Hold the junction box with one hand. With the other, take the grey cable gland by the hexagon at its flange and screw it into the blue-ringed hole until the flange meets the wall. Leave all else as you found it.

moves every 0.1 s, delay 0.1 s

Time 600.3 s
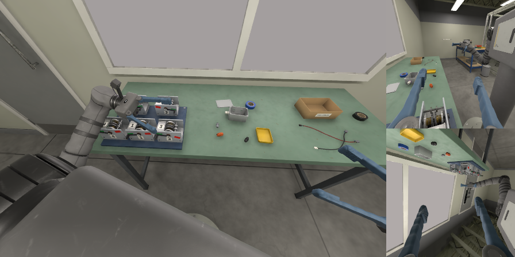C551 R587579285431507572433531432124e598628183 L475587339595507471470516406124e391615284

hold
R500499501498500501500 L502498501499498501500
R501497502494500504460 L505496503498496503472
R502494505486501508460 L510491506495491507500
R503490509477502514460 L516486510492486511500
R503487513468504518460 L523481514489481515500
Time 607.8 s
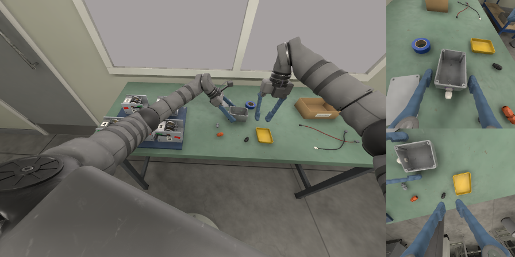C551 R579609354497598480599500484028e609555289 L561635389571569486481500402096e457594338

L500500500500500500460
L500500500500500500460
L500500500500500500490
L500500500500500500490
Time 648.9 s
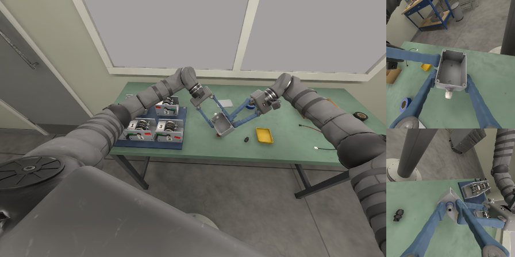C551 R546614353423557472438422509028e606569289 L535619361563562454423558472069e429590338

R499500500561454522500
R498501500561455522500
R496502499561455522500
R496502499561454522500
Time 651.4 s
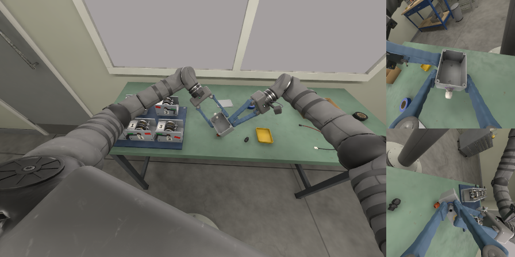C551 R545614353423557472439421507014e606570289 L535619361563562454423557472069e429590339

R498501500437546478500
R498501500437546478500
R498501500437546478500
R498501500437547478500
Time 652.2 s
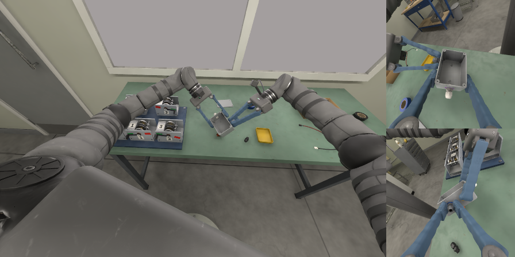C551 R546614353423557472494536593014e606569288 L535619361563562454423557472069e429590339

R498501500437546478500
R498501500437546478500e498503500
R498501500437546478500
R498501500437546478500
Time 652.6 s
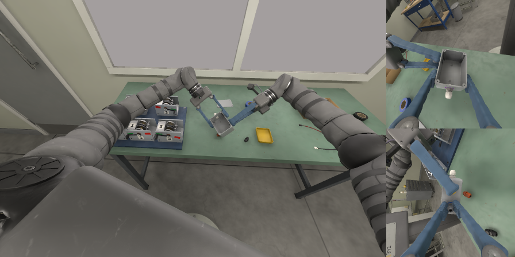C551 R546614353423557472544580541011e606569289 L535619361563562454423557472069e429590339

R498501500440544479517
R498501500456533484500
R498501499474519491500
hold
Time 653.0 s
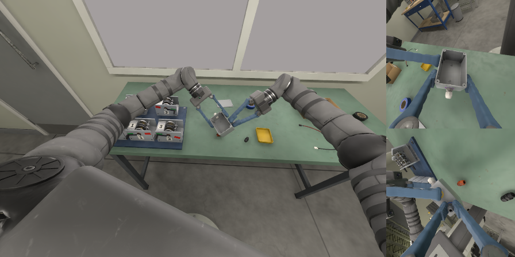C551 R545614353423558472564571471011e606569289 L535619361563562454423557472069e429590339

hold
hold
R499502500502498500500
R502500500518487506500
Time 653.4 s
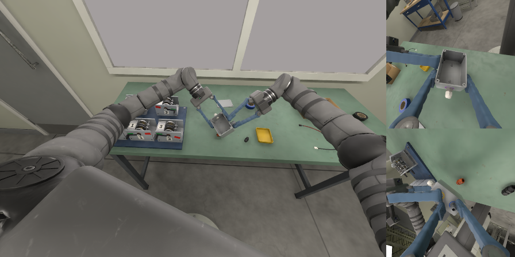C551 R545614353423557472563569465028e606569289 L535620360563563454423557473069e430590339

R504498501536473512500
R505498501551462518500
R504500501558457520500
R503501501560455521500
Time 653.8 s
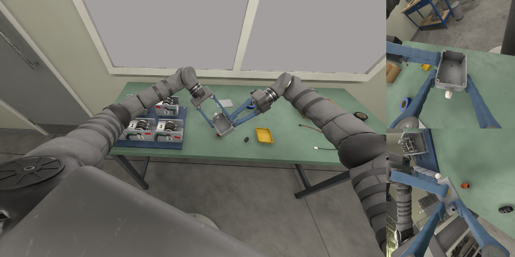C551 R546613353423557472557582511028e606569289 L535619361563563455423557472069e429590339

R502501501561455521500
R502501501562455521500
R502501501562455522500
R501500500562454522500
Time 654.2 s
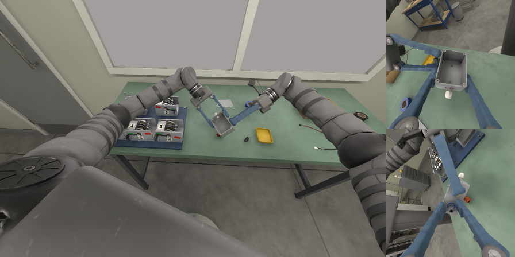C551 R546613354423557472515559580028e606569289 L535619361564562454423558472069e429590338

R500500500561454522500
R500500500561454521500
R500500500561455522500
R500499501562455522500
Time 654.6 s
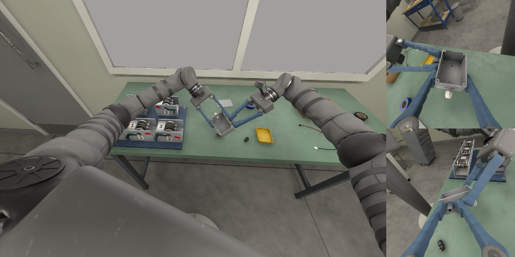C551 R546613354423557472456485589028e605568289 L535619361563562454423558472069e429590338

R500500500562455522500
R500500500562455522500
R499499500561455522500
R500500500561455521500
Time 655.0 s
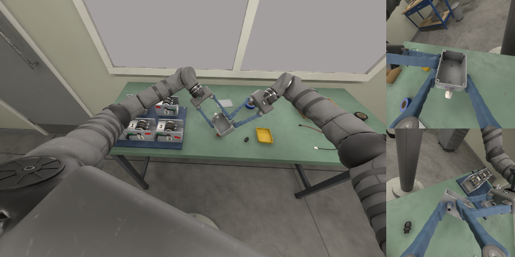C551 R546613354423557472437433539028e606569289 L535619361563562454423558472069e429590338

R500500500561455521500
R500500500562454522500
R501500500562454522500
R500500501561454522500
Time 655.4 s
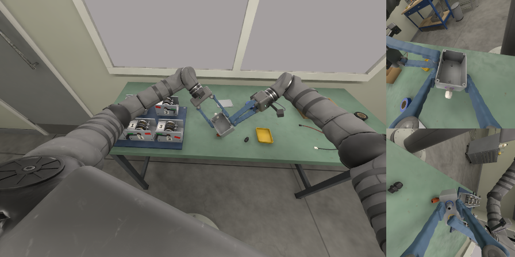C551 R546613354423557472456421458028e606569289 L535619361563562454423558472069e429590339

R500500500561455522500
R500500500561455522500
R500500500558457521482
R500500500543468515500
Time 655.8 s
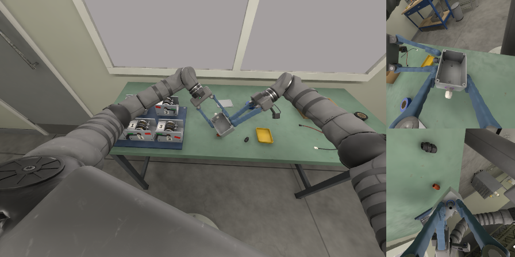C551 R547613354423557472507464407028e606569289 L535619361563562454423558472069e429590338

hold
hold
R501500500503498501500
hold
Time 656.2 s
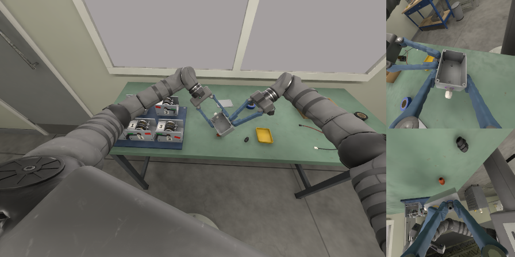C551 R546613354423557472530494405015e606568289 L535619361564562455423558472069e429590338

R500500501500500500494
hold
R500500501
hold
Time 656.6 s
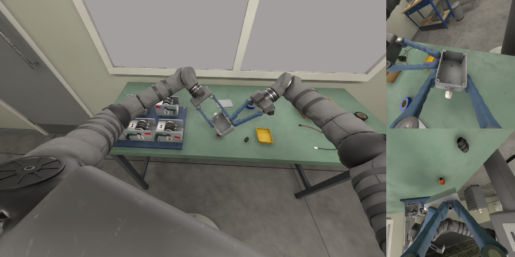C551 R546613354423557472531495405015e605568289 L535619361564562455423558471069e429590338

hold
R500500501481514493500
R500500500463528487500
R500500500448539481500
R500500500442543479500
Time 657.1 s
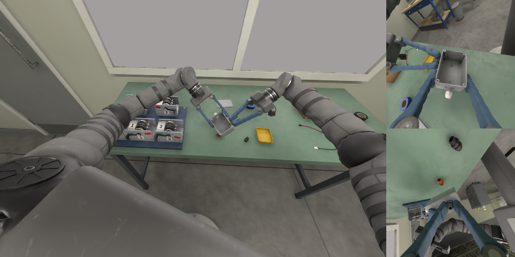C551 R546613354423557472519479404015e605568289 L535619361564562455423558472069e429590338

R500500500440544479500
R500500500440545478500
R500500500440545478500e500503499
R500500500440545478500
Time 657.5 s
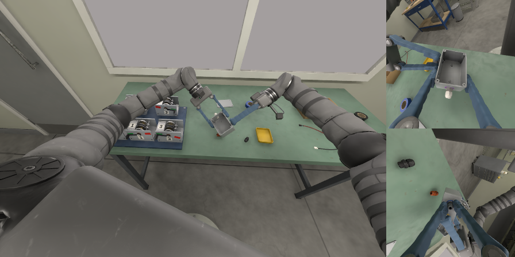C551 R546613354423557472468427439015e606568289 L535619361564562454423558472069e429590338

R500500500439545479500
R500499500439545479500
R499499499439545479500
R499499499440544479500
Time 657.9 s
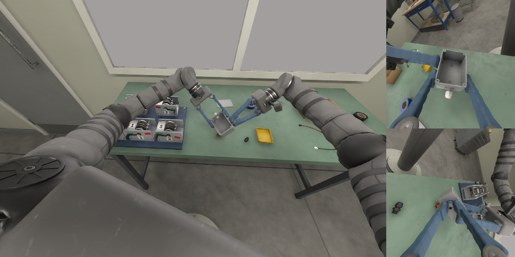C551 R547614354423557473437424517015e605569289 L535619361564561454424558472069e429590338

R499499499440544479500
R499498499440544479500
R498498500439545479500
R498498500439545479500
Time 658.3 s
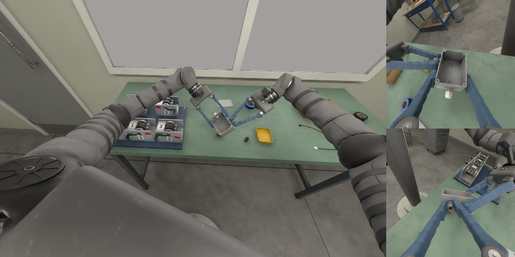C551 R547614354423558473450473582015e606569289 L535619361564561454424558472069e429590338

R498498500439545479500
R498498500440544479500
R498498500440544479500
R498498501441543480500
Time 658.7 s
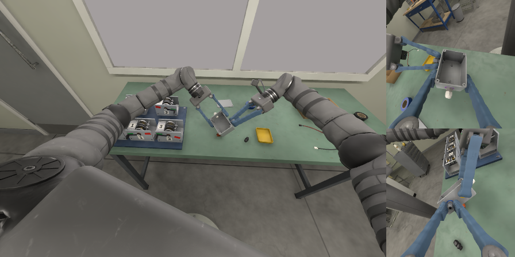C551 R547614354423558472498541591015e606569289 L535619361564561454424558471069e429590338

R498498501448539482500
R498498501456533485500
R498498501463528487500
R498499501466525489500
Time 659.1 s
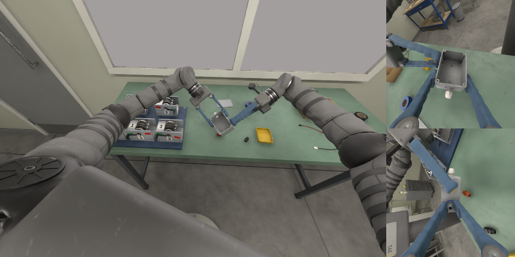C551 R547614353423558472543579544015e606568289 L535619362564562455424558471069e429590338

R499499501468524489500
R499499501470523489500
R499499501478517492500
hold
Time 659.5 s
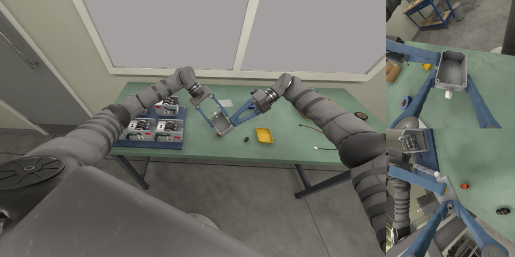C551 R547614353423557472560580500015e606568289 L535619362564562455424558471069e429590338

hold
hold
hold
hold
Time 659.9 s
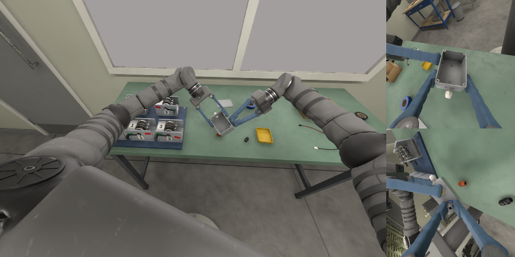C551 R546614353423557472563577486015e606568289 L535619362564562455424558471069e429590338

R499500502501500500513
hold
hold
hold
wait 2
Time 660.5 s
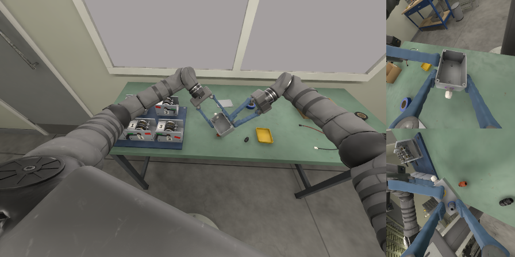C551 R546614354423558472563577486028e606568289 L535619361563562454423558472069e429590338

R501500500508494503500
R501500500522483508500
R500500500536473513500
R500500500544467516500
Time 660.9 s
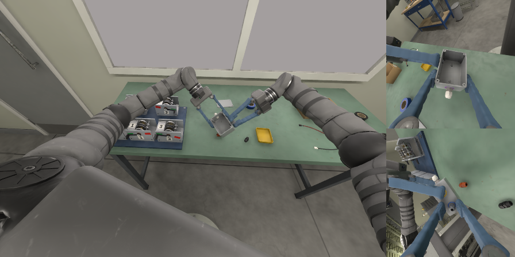C551 R546614354423558472561579496028e606568289 L535619361563562454423558472069e429590338

R500500500547465517500
R500500500548464517500
R500500500541470515500
R500500500527480510500
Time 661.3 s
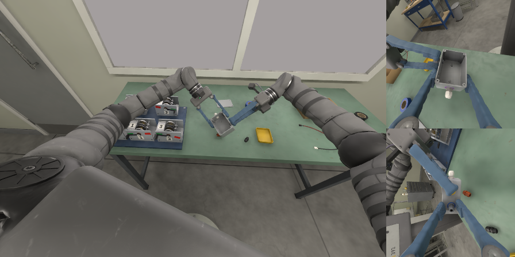C551 R546614354423557472537576554028e605568289 L535619361563562454423558472069e429590338

hold
hold
R500500500501499500482
hold
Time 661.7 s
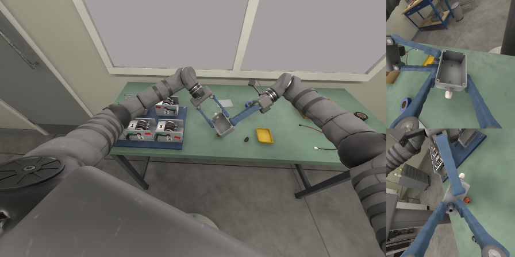C551 R546614354423557472519563575028e605568289 L535619361563562454423558472069e429590338

hold
hold
hold
hold
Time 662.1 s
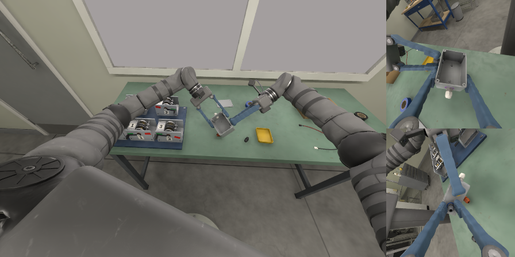C551 R546614354423557472519563575016e605568289 L535619361563562454423558472069e429590338

hold
hold
R500500500500500500494
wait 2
R500500500490508496500
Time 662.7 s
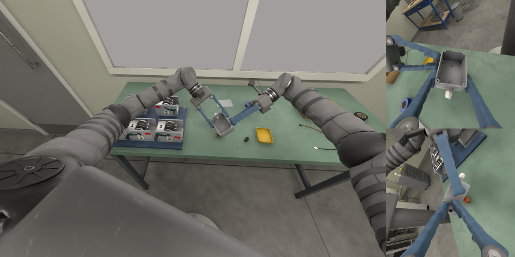C551 R546614354423557472519563575015e605568289 L535619361563562454423558472069e429590338

R500500500479516492500
R500500500470523489500
R500500500466525488500e500504499
R500500500465526487500
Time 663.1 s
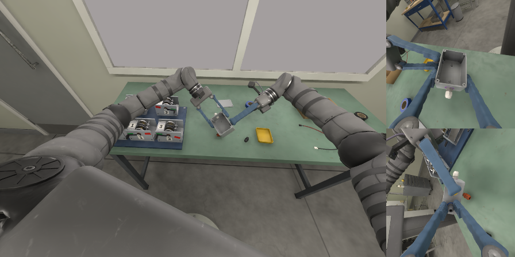C551 R546614354423557472536575556015e605568289 L535619361564562454423558472069e429590338

R499500500467525488500
R499499499476518491500
R499499499486510495500
hold
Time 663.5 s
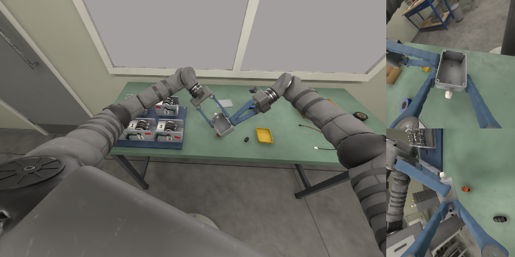C551 R546614354423557473555582518015e605569289 L535619361564562454424558472069e429590338

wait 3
R499500500500500500513
hold
hold
R500499499
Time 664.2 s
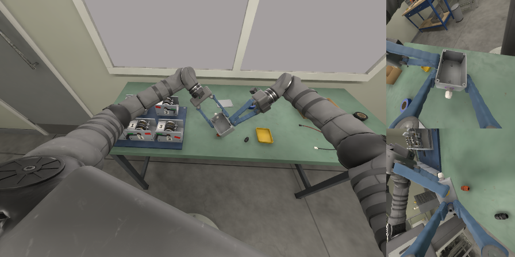C551 R546614354423557473556582514015e605569289 L535619361564562454424558472069e429590338

hold
hold
R500500500508494503500
R500500500523483508500
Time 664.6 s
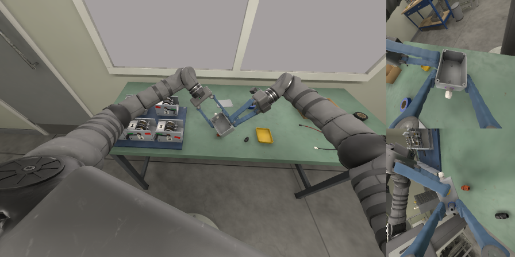C551 R546614354423557472556582514028e606569289 L535619361563562454423558472069e429590339

R500500500536473513500
R500500500545467516500
R500500500548465517500
R500500500549464517500
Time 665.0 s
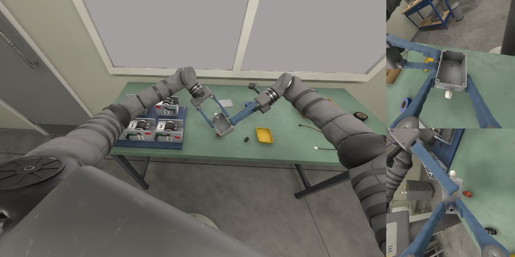C551 R546613354423557472534574557028e606569289 L535619361563562454423558472069e429590338

R500500500541470514500
R500500501526480509500
hold
hold
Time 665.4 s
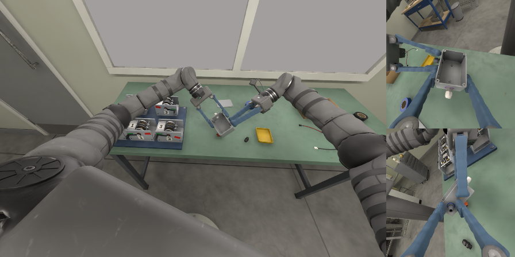C551 R546613354423557472502546589028e606569289 L535619361563562454423558472069e429590338

R500500500501499500482
hold
hold
hold
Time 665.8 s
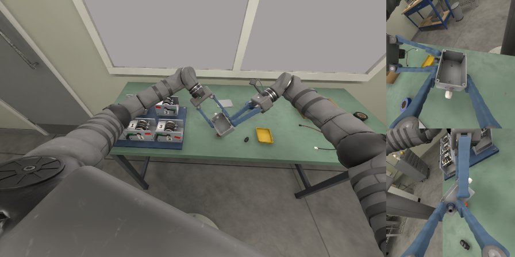C551 R546614354423557472501545589028e605569289 L535619361563562454423558472069e429590338

hold
hold
hold
R500500500500500500494
hold
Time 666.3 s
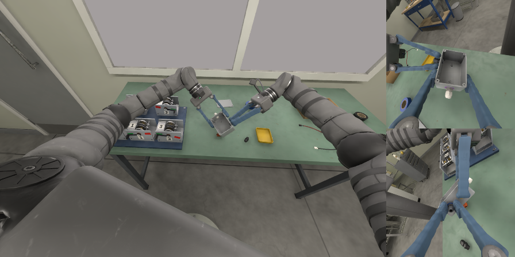C551 R546614354423557472501545589015e605569289 L535619361564562454423558472069e429590338

hold
R500500500490508496500
R500500500479516492500
R500500500470523489500
R500500500466526488500
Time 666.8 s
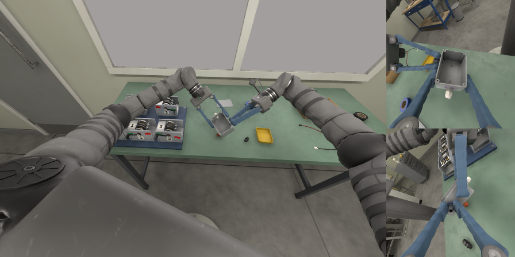C551 R546614354423558472508552585015e605569289 L535619361564562454423558472069e429590338

R500500500465526488500
R500500500466525488500
R500500500475518492500
hold
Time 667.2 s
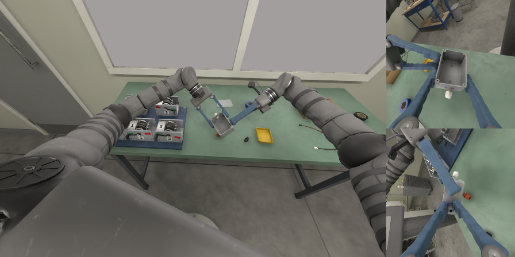C551 R546614354423558472536575555015e605569289 L535619361563562454423558472069e430590339

R500500499494504498500
hold
hold
hold
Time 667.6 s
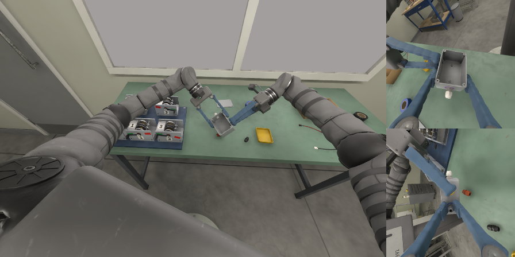C551 R546614354423557472544579542014e605569289 L535619361563562454423558472069e429590338

R500499500489508496500
R500499500478516492500
R500499500469524489500
R500499500467525489500
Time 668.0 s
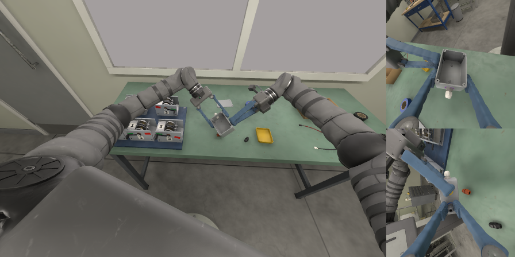C551 R546614354423558472549581531014e605569289 L535619361564562454423558472069e430590338

R500500499474519491500
hold
R499499500493505498504
R499499500
